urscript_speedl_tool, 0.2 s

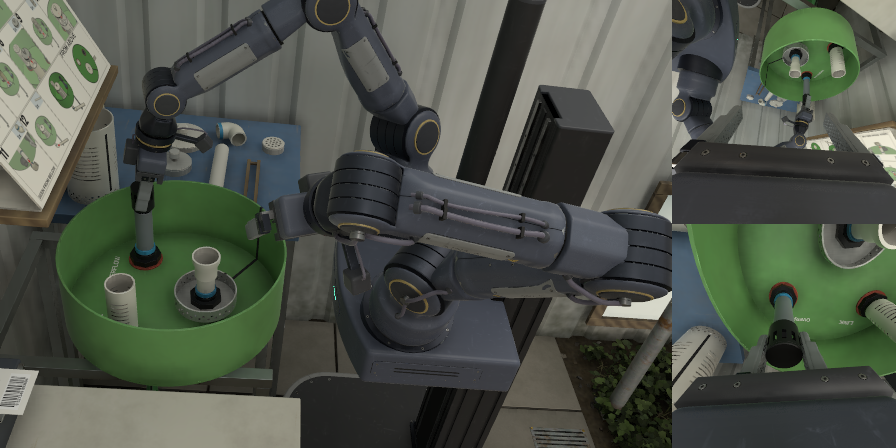R -258 810 1023, -20 98 -4, 21 0 -98, 41. L 23 568 694, -26 73 63, -92 0 -39, 110. Base. Camera 1749, 8 63 77, 99 -13 0

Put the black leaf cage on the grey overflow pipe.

speedl(in_tool([0.007, 0.003, 0.044, 0.00, 0.00, 0.00]), a=5) # right
rq_move(190) # right
speedl(in_tool([0.000, 0.000, 0.000, 0.00, 0.00, 0.00]), a=5) # left
rq_move(0) # left
set_base([0.000, 0.000, 0.00])
